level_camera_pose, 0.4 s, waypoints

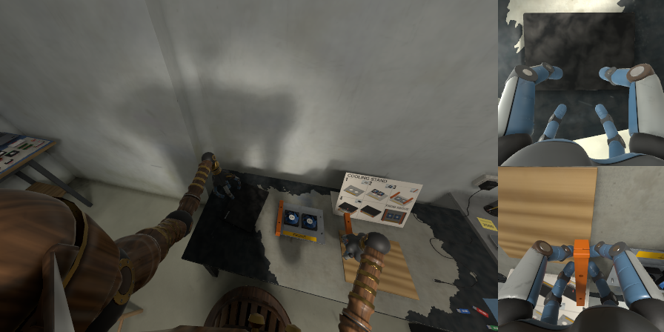R 545 948 276, 18 96 20, -56 -7 83, 32, tips 0 -26 178, 27 2 178, 3 26 177, -25 -2 177. L -126 938 635, 38 91 -18, 28 -30 -91, 100, tips 0 60 179, 59 0 179, 0 -59 179, -59 0 179. Base. Camera 1051, 0 73 68, 100 0 0
R636737319518596520444493583032t500500500i500500500m500500500r500500500 L469735409538591482528470409100t500500500i500500500m500500500r500500500 B500500500

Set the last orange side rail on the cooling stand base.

R615741334505598517443489581017t501513493i481486489m491483491r515512491
